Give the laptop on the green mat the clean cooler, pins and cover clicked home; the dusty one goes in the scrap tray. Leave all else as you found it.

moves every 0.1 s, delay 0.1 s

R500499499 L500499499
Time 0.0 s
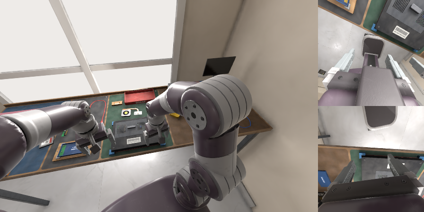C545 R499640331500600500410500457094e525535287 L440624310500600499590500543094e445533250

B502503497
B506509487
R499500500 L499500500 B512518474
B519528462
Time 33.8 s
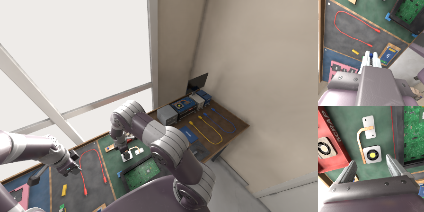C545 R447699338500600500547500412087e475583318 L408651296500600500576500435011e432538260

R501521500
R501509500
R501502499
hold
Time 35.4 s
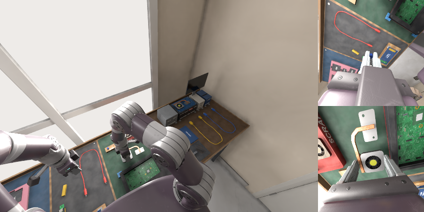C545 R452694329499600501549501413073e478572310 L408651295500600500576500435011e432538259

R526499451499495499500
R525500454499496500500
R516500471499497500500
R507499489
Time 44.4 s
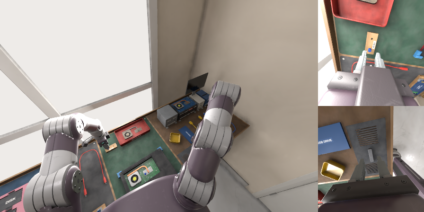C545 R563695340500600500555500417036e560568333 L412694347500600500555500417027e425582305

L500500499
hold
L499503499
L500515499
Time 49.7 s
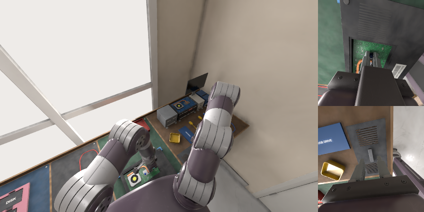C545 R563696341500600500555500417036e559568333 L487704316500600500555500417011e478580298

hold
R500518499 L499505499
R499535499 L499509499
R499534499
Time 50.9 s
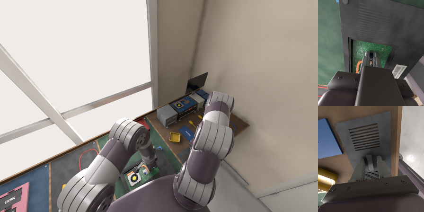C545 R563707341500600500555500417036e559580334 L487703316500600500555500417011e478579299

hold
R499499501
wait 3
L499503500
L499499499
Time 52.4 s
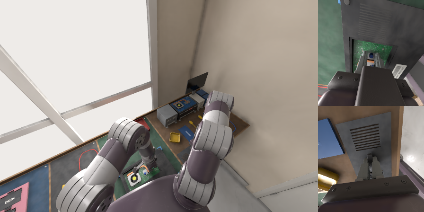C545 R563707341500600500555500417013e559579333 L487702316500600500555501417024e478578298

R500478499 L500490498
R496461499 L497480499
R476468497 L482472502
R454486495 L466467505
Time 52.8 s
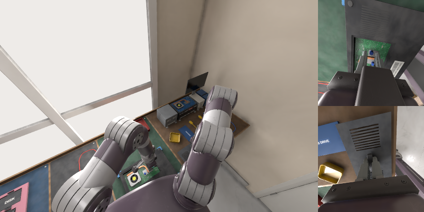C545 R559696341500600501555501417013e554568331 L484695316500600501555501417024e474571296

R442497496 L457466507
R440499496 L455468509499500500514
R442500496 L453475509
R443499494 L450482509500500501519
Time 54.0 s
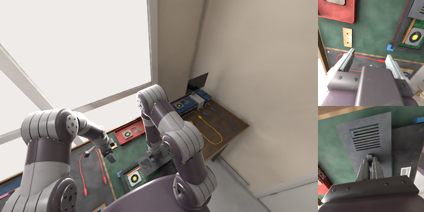C545 R492695324501600501555501417013e492568322 L426681327501600500555500417094e434562294

R459498459499500501500
R464498460
R478498473
R492499489 L500500500
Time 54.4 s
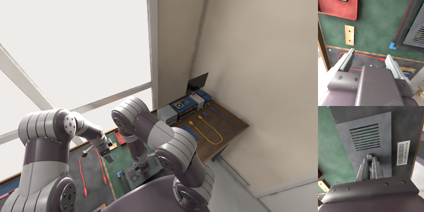C545 R477695310500600501555500417013e480567307 L426681328500600500555500417094e434562294

hold
hold
hold
hold
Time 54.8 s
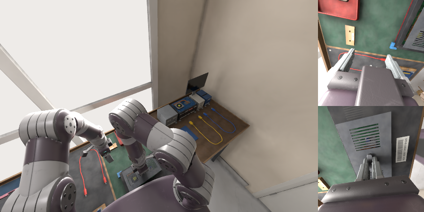C545 R477695309500600500555500417013e480567307 L425681327500600500555500417094e434563294

R500499498 L501499499
R500499498 L502499499
R501500498
hold
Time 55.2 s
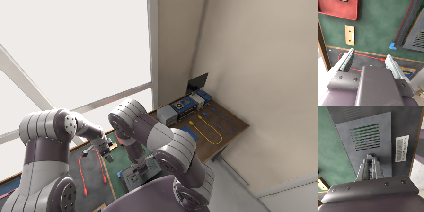C545 R477695309500600500555500417013e480567307 L426681328500600500555500417094e434563294

hold
hold
R500505500
R500511500
R501512499
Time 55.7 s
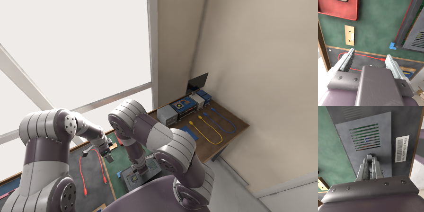C545 R477697309500600500555500417013e478570307 L426681328500600500555500417094e434563294

R500510499
R500512499
R501514499
R501512499
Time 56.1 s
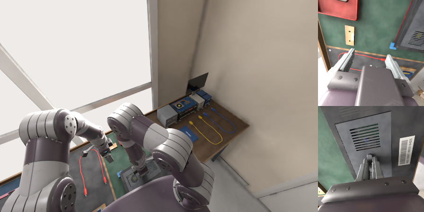C545 R476701309500600500555500416013e477573308 L426681328500600500555500417094e434563294

R501512499
hold
hold
R500500500500500500500 L500500500
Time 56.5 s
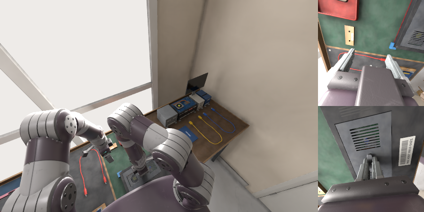C545 R476701310500600501555501416013e476573309 L426681328500600500555500417094e433563295

hold
hold
L501498499
hold
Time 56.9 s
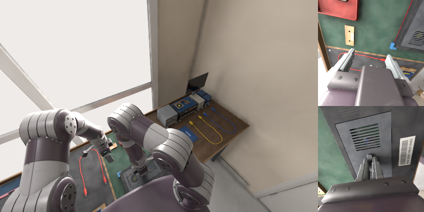C545 R477700309500600501555501416013e477573308 L426681328500600500555500417094e434563294

R500499500
R500498500
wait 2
R500498500500500500520
hold
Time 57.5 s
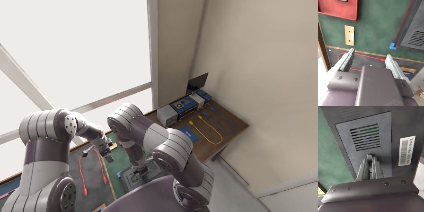C545 R477700309500600501555501416021e477573308 L426681328500600500555500417094e434563294

hold
hold
R501494499
R501485499
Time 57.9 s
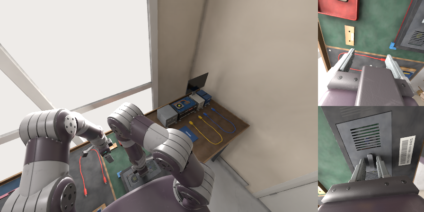C545 R477699309500600501555500416033e478572308 L426681327500600500555500417094e434563294

R502474503
R505465510
R506469512e516470505 Le500500499
R504483507
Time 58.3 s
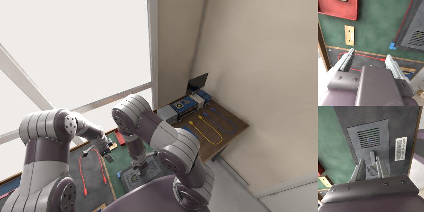C545 R478688313500600501555501416033e485560307 L426682327500600500555500417094e434563294

R502496501
hold
hold
R501499499500500500514
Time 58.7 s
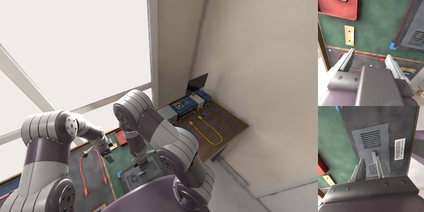C545 R478687313500600501555500416033e485560308 L426682327500600500555500417094e434564294

R503494503
R504489507
R504486509
R505486510
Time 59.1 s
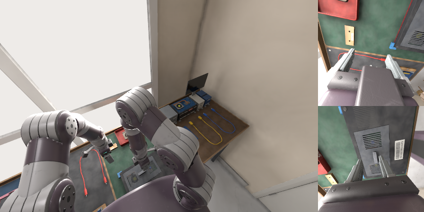C545 R479683316500600500555500416047e488557309 L426682327500600500555500417094e434564294

R506486511501500500540
R511489522501500499540
R515493532501500499517
R512496526
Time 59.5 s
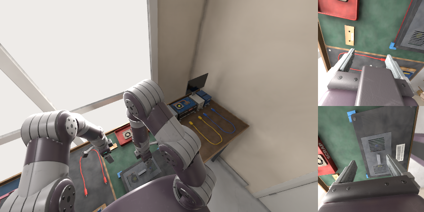C545 R483679325500600501555501417094e494553313 L426682328500600500555500417094e434564294

R505498511500500500500
hold
hold
hold
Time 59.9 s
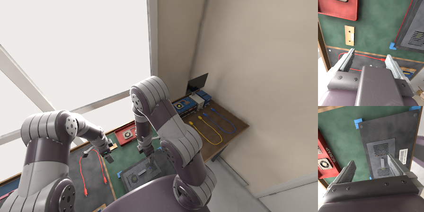C545 R484679327500600501555500417094e496553315 L426682327500600500555500417094e434564294

hold
hold
hold
hold
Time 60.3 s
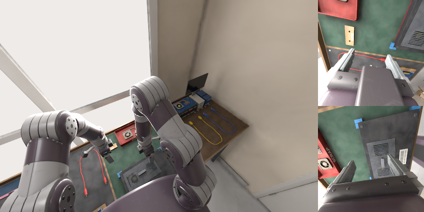C545 R484679328500600501555500417094e496553315 L426682327500600500555500417094e434564294

hold
hold
hold
hold
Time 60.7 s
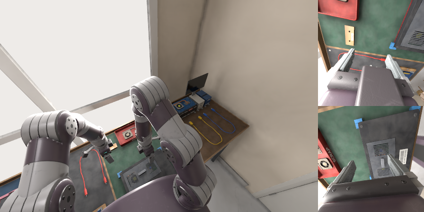C545 R484679328500600501555501417094e496553315 L426682327500600500555500417094e434564294

hold
hold
hold
hold
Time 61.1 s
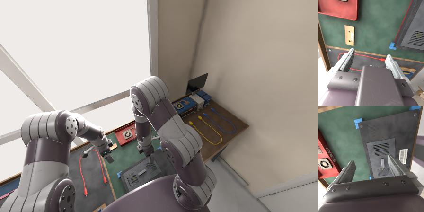C545 R484679328500600501555501417094e496553315 L426682327500600500555500417094e434564294

done
